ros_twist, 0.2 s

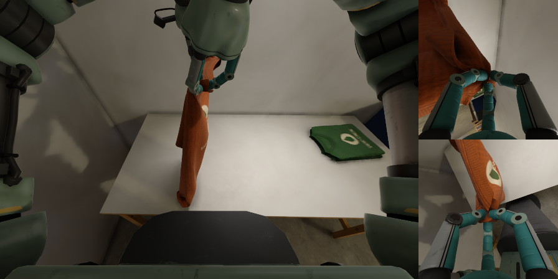R 385 15 1396, 30 24 -92, -79 -49 -38, 5, tips 0 -12 145, 8 3 142, -10 5 143. L 612 16 1387, 46 -21 -87, 81 49 31, 3, tips 0 10 144, 8 -4 143, -7 -4 143. Base. Head 0 48. Camera 106 0 1540, 67 0 -75, 0 -100 0

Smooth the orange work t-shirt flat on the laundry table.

right_twist: {linear: {x: 0.002, y: -0.073, z: -0.044}, angular: {x: -0.09, y: 0.03, z: -0.03}}
right_gripper: {position: 0.007}
right_thumb: {thumb_x: 0.000, thumb_y: 0.000, thumb_z: 0.000}
right_index: {index_x: 0.000, index_y: 0.000, index_z: 0.000}
right_middle: {middle_x: 0.000, middle_y: 0.000, middle_z: 0.000}
left_twist: {linear: {x: -0.001, y: -0.074, z: -0.044}, angular: {x: -0.06, y: 0.03, z: -0.03}}
left_gripper: {position: 0.010}
left_thumb: {thumb_x: 0.000, thumb_y: 0.000, thumb_z: 0.000}
left_index: {index_x: 0.000, index_y: 0.000, index_z: 0.000}
left_middle: {middle_x: 0.000, middle_y: 0.000, middle_z: 0.000}
cmd_vel: {linear: {x: 0.000, y: 0.000}, angular: {z: 0.00}}
head: {pan: 0.00, tilt: 0.00}
